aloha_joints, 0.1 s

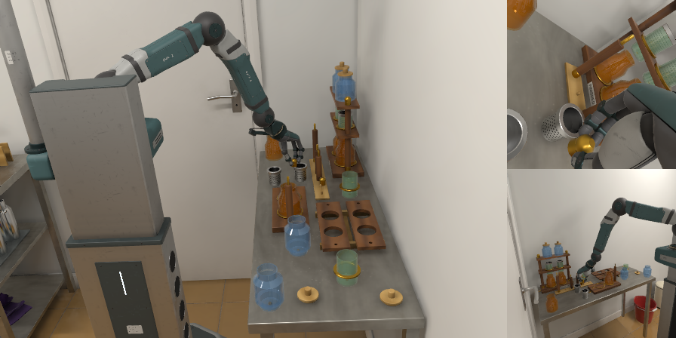R joints 55 63 95 -17 -17, 407 -491 102, -12 -15 -98, 75 -66 1, 17, tips 15 32 124, 24 64 125, 6 63 125. Torso joints 781. Base. Camera -1188 -505 847, 90 9 -43, 6 -99 -9
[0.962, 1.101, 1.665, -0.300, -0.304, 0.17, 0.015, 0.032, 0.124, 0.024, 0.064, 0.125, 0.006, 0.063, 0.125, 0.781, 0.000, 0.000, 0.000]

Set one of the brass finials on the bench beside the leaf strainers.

[0.871, 1.145, 1.603, -0.277, -0.297, 0.02, 0.016, 0.042, 0.121, 0.023, 0.058, 0.124, 0.006, 0.058, 0.123, 0.781, 0.000, 0.000, 0.000]
